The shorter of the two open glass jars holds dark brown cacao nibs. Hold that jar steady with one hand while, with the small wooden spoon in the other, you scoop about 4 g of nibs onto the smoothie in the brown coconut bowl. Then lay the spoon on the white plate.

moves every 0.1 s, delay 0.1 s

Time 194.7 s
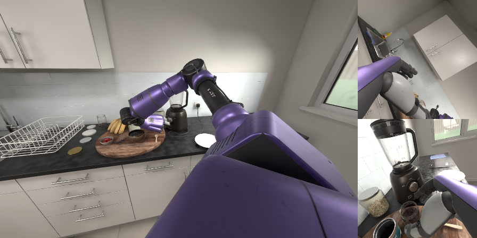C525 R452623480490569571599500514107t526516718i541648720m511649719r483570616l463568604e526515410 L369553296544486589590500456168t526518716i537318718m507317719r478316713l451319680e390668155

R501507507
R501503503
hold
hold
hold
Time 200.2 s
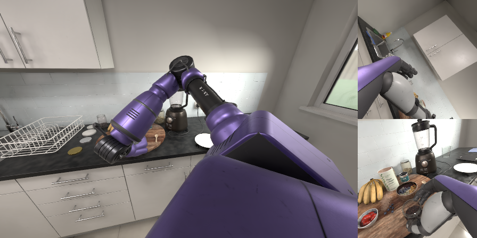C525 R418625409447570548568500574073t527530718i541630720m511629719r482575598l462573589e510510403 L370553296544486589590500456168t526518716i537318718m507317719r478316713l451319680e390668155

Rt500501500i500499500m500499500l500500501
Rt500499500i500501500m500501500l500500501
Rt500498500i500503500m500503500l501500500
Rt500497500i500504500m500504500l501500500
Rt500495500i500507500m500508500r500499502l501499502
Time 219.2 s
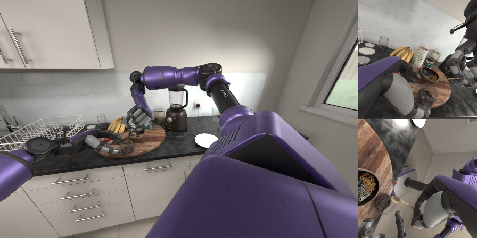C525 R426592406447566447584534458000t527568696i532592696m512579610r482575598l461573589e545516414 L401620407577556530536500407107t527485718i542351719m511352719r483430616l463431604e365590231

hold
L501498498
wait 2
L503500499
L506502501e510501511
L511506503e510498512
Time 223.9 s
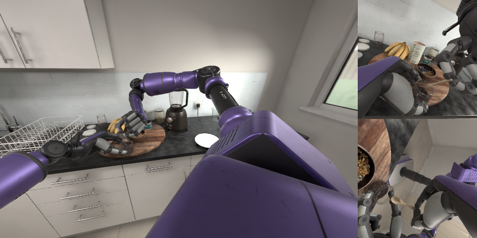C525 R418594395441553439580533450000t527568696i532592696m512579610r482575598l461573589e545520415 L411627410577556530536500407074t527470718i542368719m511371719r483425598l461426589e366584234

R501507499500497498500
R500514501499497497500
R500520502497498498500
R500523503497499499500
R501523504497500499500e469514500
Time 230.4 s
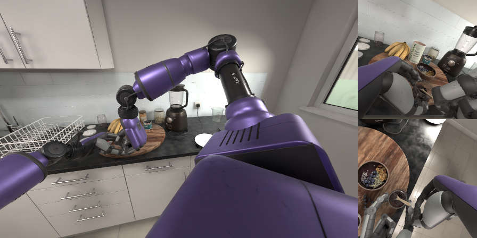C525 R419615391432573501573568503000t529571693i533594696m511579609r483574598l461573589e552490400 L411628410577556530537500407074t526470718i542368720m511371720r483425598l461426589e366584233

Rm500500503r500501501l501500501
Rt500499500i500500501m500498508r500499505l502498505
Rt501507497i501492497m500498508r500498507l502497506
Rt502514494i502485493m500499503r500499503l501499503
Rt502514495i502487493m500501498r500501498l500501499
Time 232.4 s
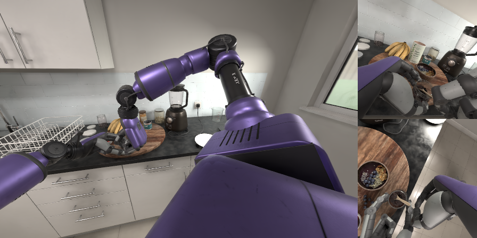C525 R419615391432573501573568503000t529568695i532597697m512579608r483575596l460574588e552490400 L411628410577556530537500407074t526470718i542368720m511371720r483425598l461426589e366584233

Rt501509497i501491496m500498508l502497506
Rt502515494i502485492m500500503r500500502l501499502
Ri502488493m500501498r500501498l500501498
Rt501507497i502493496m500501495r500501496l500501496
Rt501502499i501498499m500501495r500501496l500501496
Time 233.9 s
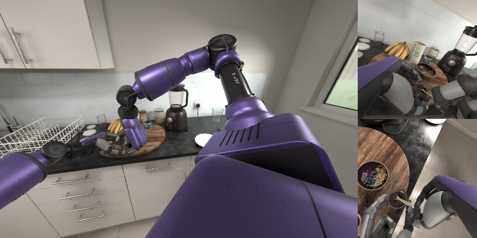C525 R419615391432573501573568503000t530571693i534592696m511578610r483575598l461573589e552490400 L411628410577556530537500407074t526470718i542368720m511371720r483425598l461426589e366584233

Rt500495501i499505501r499502497l500501498
Ri499504501m500499503r500500502l501499502
Rt500501500i500499500m500498508r501498506l501498505
Rt501509497i502491496r501498506l501498506
Rt502515494i503485493m500500502r500499502l500500502
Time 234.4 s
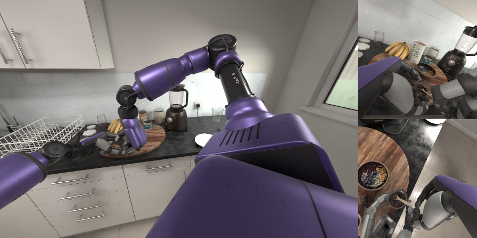C525 R419615391432573501573568503000t530569694i533595697m511577614r484574601l461572592e552490400 L411628410577556530537500407074t526470718i542368720m511371720r483425598l461426589e366584233

Rm500501498r499501498l500501498
Rt500507497i500493496m500501495r499501496l500502496
Rt500502499i499498499m500501495r500501496l500502496
Rt499497501i498503501m500501495r500501496l500502497
Rt499495502i499505502m500501496l499501498
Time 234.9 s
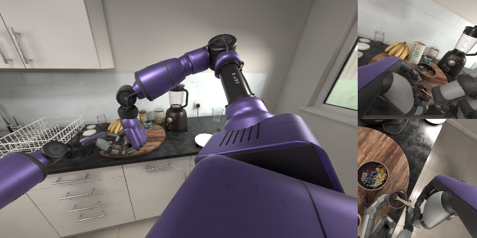C525 R419615391432573501573568503000t529570693i533593696m511579609r483575597l461574588e552490400 L411628410577556530537500407074t526470718i542368720m511371720r483425598l461426589e366584233

R501499500498500500500t499494502i499506502m500500501r500500501l500499501
R501499502494499499500t500491501i499510501m500499510r500499503l502496508
R501498504489499499500t500488501i498512501m500497519r500497510l503494513
R501498506485498498500t500490500i498510500m500500514r500496517l501496512
R501498506484497498500i499505500m500502507
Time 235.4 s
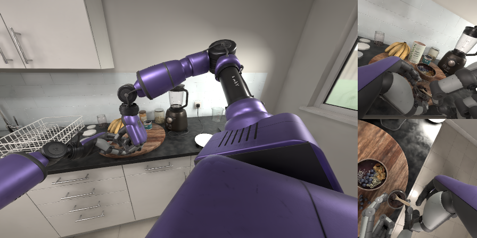C525 R419615391434574492575566496008t529558695i531607698m511576622r484572605l462569598e553494403 L411628410577556530537500407074t526470718i542368720m511371720r483425598l461426589e366584233

R501499506483497499500t501499500m500500504l501500503
R500500505483498499500m500500503l501500502
R501500506483498499500m500499503r499500501
R500499505483498499500m500499502l501500501
R500500505483498499500
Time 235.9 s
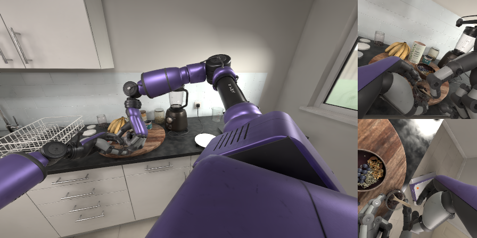C525 R420614393439570463579557477012t530555695i530610698m511577629r483570616l462568604e552510411 L411628410577556531537500407074t526470718i542368720m511371720r483425598l461426589e366584233

R500501505486499500500
R499503506490499501500t500501500
R499504506495500501500
R499506507
R499506507
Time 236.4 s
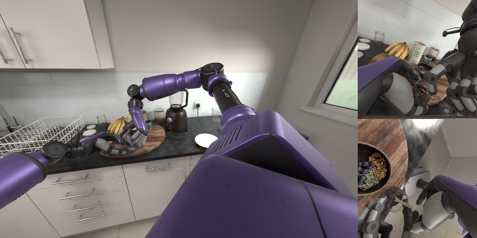C525 R419615395441564450580551470011t530556695i530610698m511576629r483570616l463568604e548516414 L411628410577556530537500407074t526470718i542368720m511371720r483425598l461426589e366584233

R499505507
R500505506
R500504504
R500502502
hold
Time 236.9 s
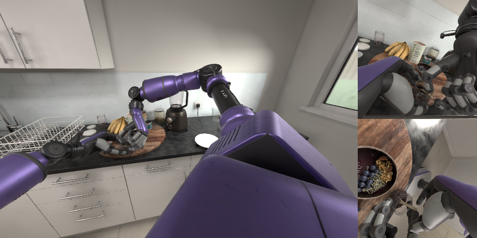C525 R418618398440563451580552470011t530556695i530610698m511576629r483570616l463568604e547518414 L411628410577556530537500407074t526470718i542368720m511371720r483425598l461426589e366584233

hold
hold
hold
R502499501t500504500i500497500
R502500502
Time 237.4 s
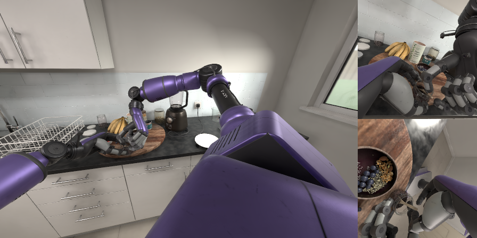C525 R418618398440564451580552470011t530556695i530610698m511576629r483570616l463568604e547518414 L411628410577556530537500407074t526470718i542368720m511371720r483425598l461426589e366584233

R501500502i500497500
R501500502t499502500i500497500
Ri500497500
Rt500502500i500497500
Rt500502500i500496500
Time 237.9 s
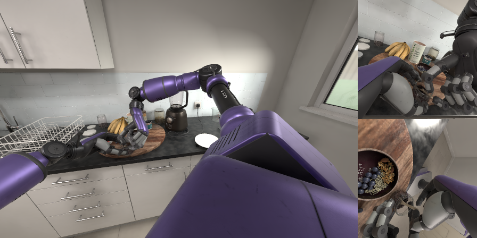C525 R418618400440564451580552470004t529561696i530606698m511576629r483570616l463568604e547518415 L411628410577556530537500407074t526470718i542368720m511371720r483425598l461426589e366584233

R501499499t500503500
Rt500503500i501496500m499500501
Rt500503500i501496500
Rt500503500i501496500
Rt500503500i500496500
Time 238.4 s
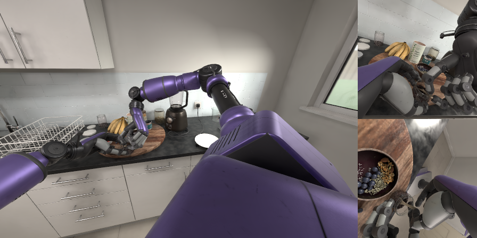C525 R418618399440564451580552470000t529565696i532601699m511576630r483570616l463568604e547518415 L411628410577556530537500407074t526470718i542368720m511371720r483425598l461426589e366584233

Rt500503500i500496500
Rt500503500i501496500
Rt500504500i501495499
Rt500504500
Rt500502498i500498498m500500499r500500499
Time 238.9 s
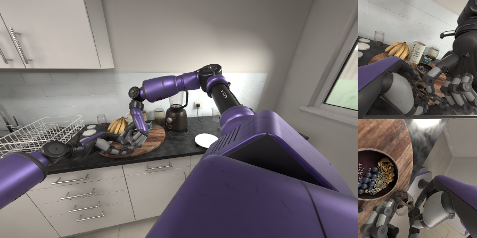C525 R418618399440564451580552470000t529569697i533595699m510576630r483570616l463568604e547518415 L411628410577556530537500407074t526470718i542368720m511371720r483425598l461426589e366584233

Rt501508495i501493495m500500495r500501495l500501496
Rt502514493i502487493m500499494r500500495l501501495
Rt502515493i502486493m500500494r500500495l502501496
Ri502488494m500500494r500500495l501501496
Rt502515493i501487494m501500494r500501495l501501496
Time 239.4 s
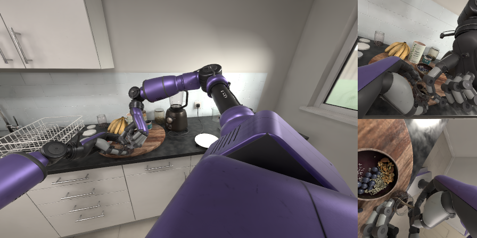C525 R418618400440564451580552470000t529571695i533592696m511576623r483571610l463569599e547518415 L411628410577556530537500407074t526470718i542368720m511371720r483425598l461426589e366584233

Rm501500495r500501495l500501496
Ri502487494m500500495r500501495l500501496
Rm500500495r499501495l500501496
Rm500501495r499501495l500501496
hold
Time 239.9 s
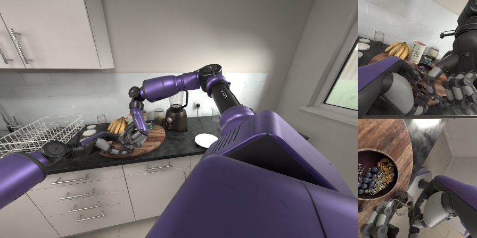C525 R418618400440564451580552470000t528571695i532593698m512576613r483572601l462572591e547518415 L411628410577556530537500407074t526470718i542368720m511371720r483425598l461426589e366584233

Rm500502497r500502497l500502498
hold
Rt504515493m500502499r500503498
Lt500486498i498508499m500506498
hold
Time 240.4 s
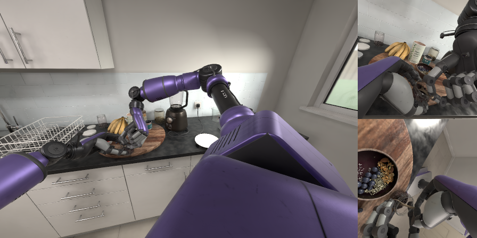C525 R418618400440564451580552470000t528571695i532593698m512579610r483574598l461574589e547518415 L411628410577556530537500407074t526470718i542368720m511371720r483425598l461426589e366584233

hold
Lt500484498i499509499
Lt500483498m500507498
hold
hold
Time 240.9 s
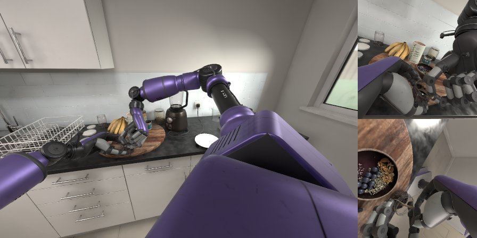C525 R418618400440564451580552470000t528571695i532593698m512579610r483575598l461574589e547518415 L411628410577556530536500407074t526470718i541369720m511371719r483425598l461426589e366584233

hold
hold
hold
hold
hold
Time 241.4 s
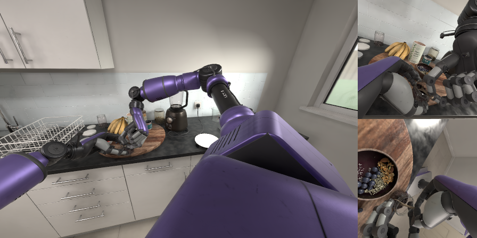C525 R418618400440564451580552470000t528571695i532593698m512579610r483575598l461574589e547518415 L411628410577556530536500407074t526470718i541369720m511371719r483425598l461426589e366584233

hold
hold
hold
hold
hold
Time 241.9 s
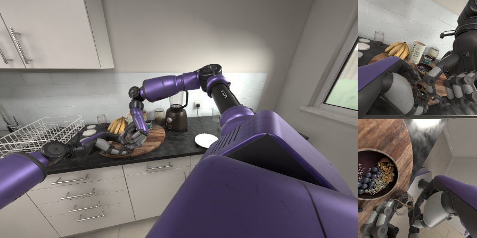C525 R418618400440564452580552470000t528571695i532593698m512579610r483575598l461574589e547518415 L411628410577556530536500407074t526470718i541369720m511371719r483425598l461426589e366584233

hold
hold
hold
hold
hold
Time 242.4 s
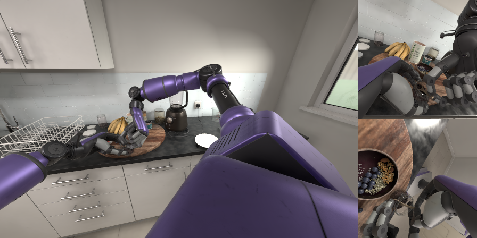C525 R418618400440564451580552470000t528571695i532593698m512579610r483575598l461574589e547518415 L411628410577556530536500407074t526470718i541369720m511371719r483425598l461426589e366584233

hold
hold
Rt505515493
hold
hold
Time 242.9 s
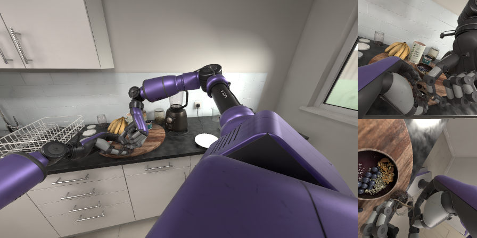C525 R418618400440564451580552470000t528570695i532593698m512579610r483575598l461574589e547518415 L411628410577556530536500407074t526470718i541369720m511371719r483425598l461426589e366584233

hold
hold
hold
hold
hold
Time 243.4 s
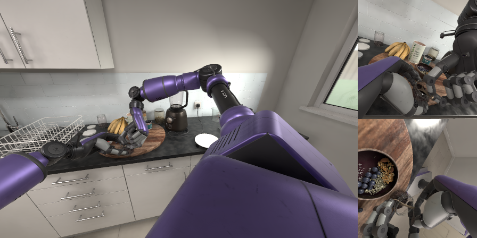C525 R418618400440564452580552470000t528570695i532593698m512579610r483575598l461574589e547518415 L411628410577556530536500407074t526470718i541369720m511371719r483425598l461426589e366584233

hold
hold
hold
hold
hold
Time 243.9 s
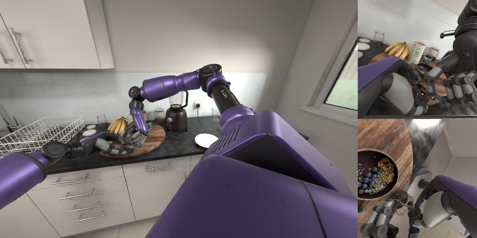C525 R418618400440564452580552470000t528570695i532593698m512579610r483575598l461574589e547518415 L411628410577556530536500407074t526470718i541369720m511371719r483425598l461426589e366584233

hold
hold
hold
Rt506516493i502487493
hold
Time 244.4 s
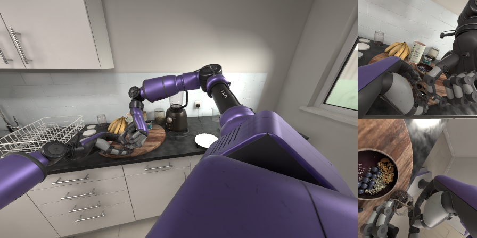C525 R418618400440564452580552470000t528571695i532593698m512579610r483575598l461574589e547518415 L411628410577556530536500407074t526470718i541369720m511371719r483425598l461426589e366584233

hold
hold
hold
hold
R503500499496502503500
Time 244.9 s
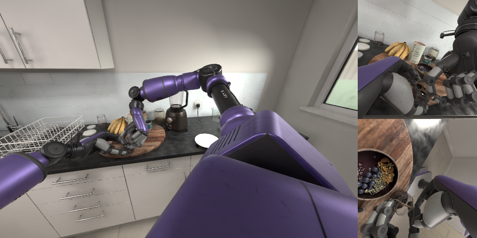C525 R418618400440564452580552470000t528571695i532593698m512579610r483575598l461574589e547518415 L411628410577556530536500407074t526470718i541369720m511371719r483425598l461426589e366584233

R504499499492504506500
R507499501490506509500
R507499501490507510500
R506500499492508512500e520518505
R506500498494509513500e523515503
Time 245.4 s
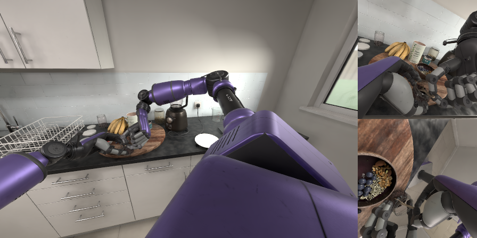C525 R419617399428548450569557455000t530571695i532593698m512579610r483575598l461574589e558525417 L411628410577556530536500407074t526470718i541369720m511371719r483425598l461426589e366584233

R506500498495509513500e525520503
R507501499496508513500e525525503
R508502498499507512500e524526502
R508501496502505512500e522521500
R508499493507503510500
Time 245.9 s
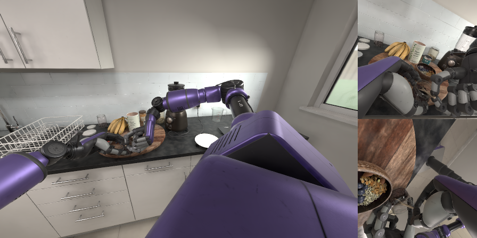C525 R420617399412527461546568443000t530571695i532593698m512579610r483575598l461574589e580537417 L411628410577556530536500407074t526470718i541369720m511371719r483425598l461426589e366584233

R507499492512501508500
R506499491514500506500
R506500490514499505500
R506500491514499505500
R506500492514500505500
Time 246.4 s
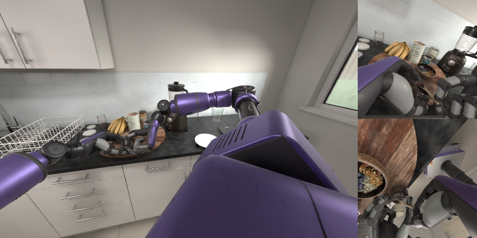C525 R422617395408521468532587463000t530571695i532593698m512579610r483575598l461574589e597544414 L411628410577556530536500407074t526470718i541369720m511371719r483425598l461426589e366585233

R506497492513500506500
R506496493513500505500
R505496494510500503500
R504496495506500502500
R503497497503500501500
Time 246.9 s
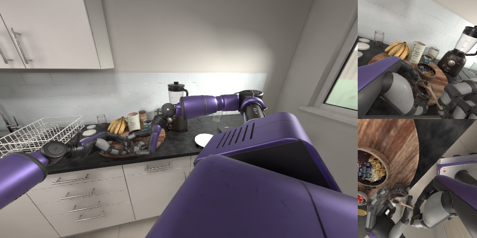C525 R423615393406518472524595482000t530571695i532593698m512579610r483575598l461574589e604549411 L411628410577556530536500407074t526470718i541369720m511371719r483425598l461426589e366585234

hold
hold
hold
hold
hold
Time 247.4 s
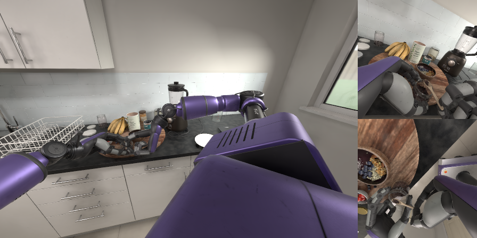C525 R423615392406518473523596484000t530571695i532593698m512579610r483575598l461574589e605549411 L411628410577556530536500407074t526470718i541369720m511371719r483425598l461426589e366584233

hold
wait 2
R503497500
R503495502
R503492506499501500500 Lt501484498m500506499
R503489509499502499500
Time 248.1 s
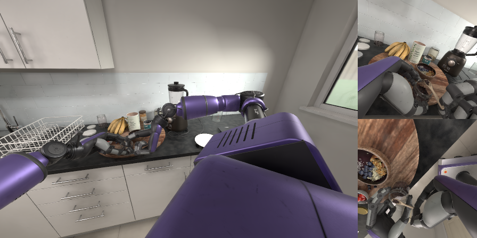C525 R424614393406518473524596483000t530571695i532593698m512579610r483575598l461574589e605550411 L411628410577556530536500407074t526470718i541369720m511371719r483425598l461426589e366584233

R503485513499502499500
R503482516498503499500
R504482520498504499500
R503483524498505499500
R504487526498505499500
